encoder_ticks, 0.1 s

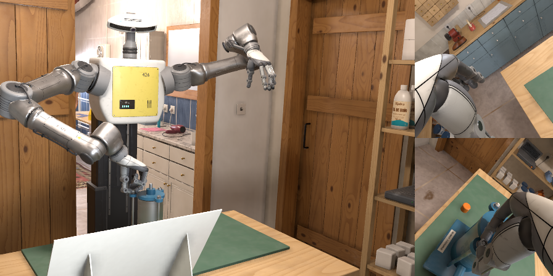R joints 55 64 -77 94 -63 48 108, 528 -196 183, 0 0 -100, -4 100 0, 1, tips 18 38 122, 19 64 124, 7 48 69, -12 47 61. L joints 69 97 -40 136 86 -79 62, 521 340 553, 0 0 -100, -100 0 0, 104, tips 9 10 133, 25 -112 135, 7 -113 135, -11 -113 131. Torso joints 933. Base. Camera 1878 -829 626, -81 56 -16, 56 83 4
2673,2781,1177,3114,1332,2591,3279,1,18,38,122,19,64,124,7,48,69,-12,47,61,2835,3156,1588,3598,3027,1148,2750,104,9,10,133,25,-112,135,7,-113,135,-11,-113,131,933,0,0,2048

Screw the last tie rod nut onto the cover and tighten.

2684,2744,1184,3058,1361,2700,3136,1,18,37,122,19,64,123,7,48,67,-12,47,61,2835,3155,1587,3597,3026,1148,2749,104,9,10,133,25,-112,135,7,-113,135,-11,-113,131,933,0,0,2048
